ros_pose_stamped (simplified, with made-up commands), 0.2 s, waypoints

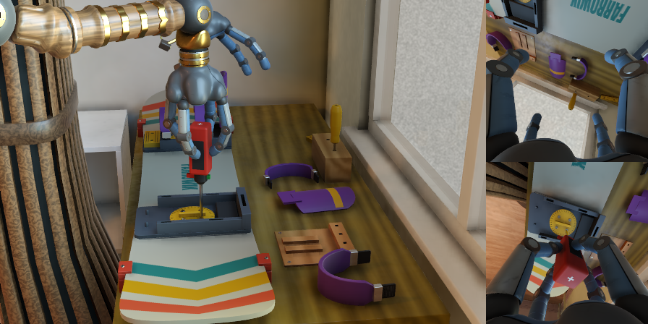R 271 -206 221, 1 -1 -100, 88 -48 2, 34, tips 0 -25 178, 29 -4 178, 7 29 178, -24 5 177. L 361 79 288, 41 -23 -88, -77 43 -47, 186, tips 0 103 179, 103 0 179, 0 -103 179, -103 0 179. Base. Camera 233 -1560 743, 9 92 -38, 99 -10 -1
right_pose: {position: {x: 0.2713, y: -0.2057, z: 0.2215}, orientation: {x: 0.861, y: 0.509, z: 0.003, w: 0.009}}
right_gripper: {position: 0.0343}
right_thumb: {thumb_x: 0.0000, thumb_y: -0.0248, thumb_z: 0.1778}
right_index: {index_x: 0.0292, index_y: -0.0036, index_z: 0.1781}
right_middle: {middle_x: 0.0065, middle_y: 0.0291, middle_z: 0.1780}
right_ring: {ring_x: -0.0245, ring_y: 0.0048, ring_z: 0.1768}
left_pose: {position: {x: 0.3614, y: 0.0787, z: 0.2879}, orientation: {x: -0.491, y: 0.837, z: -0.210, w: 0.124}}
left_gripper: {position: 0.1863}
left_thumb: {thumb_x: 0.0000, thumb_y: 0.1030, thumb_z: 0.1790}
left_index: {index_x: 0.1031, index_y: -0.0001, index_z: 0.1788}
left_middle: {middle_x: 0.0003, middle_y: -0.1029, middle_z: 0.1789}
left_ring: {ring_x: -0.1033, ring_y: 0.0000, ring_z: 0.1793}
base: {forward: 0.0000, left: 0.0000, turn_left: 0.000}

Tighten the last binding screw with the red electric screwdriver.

right_pose: {position: {x: 0.2706, y: -0.2070, z: 0.2231}, orientation: {x: 0.863, y: 0.505, z: 0.000, w: 0.012}}
right_gripper: {position: 0.0192}
right_thumb: {thumb_x: 0.0010, thumb_y: 0.0063, thumb_z: 0.1577}
right_index: {index_x: -0.0168, index_y: 0.0057, index_z: 0.1450}
right_middle: {middle_x: -0.0063, middle_y: -0.0159, middle_z: 0.1460}
right_ring: {ring_x: 0.0125, ring_y: -0.0077, ring_z: 0.1513}
left_pose: {position: {x: 0.3617, y: 0.0786, z: 0.2879}, orientation: {x: -0.491, y: 0.837, z: -0.210, w: 0.124}}
left_gripper: {position: 0.1695}
left_thumb: {thumb_x: 0.0000, thumb_y: 0.0945, thumb_z: 0.1790}
left_index: {index_x: 0.0947, index_y: -0.0001, index_z: 0.1787}
left_middle: {middle_x: 0.0003, middle_y: -0.0947, middle_z: 0.1788}
left_ring: {ring_x: -0.0958, ring_y: 0.0000, ring_z: 0.1791}
base: {forward: 0.0000, left: 0.0002, turn_left: 0.000}
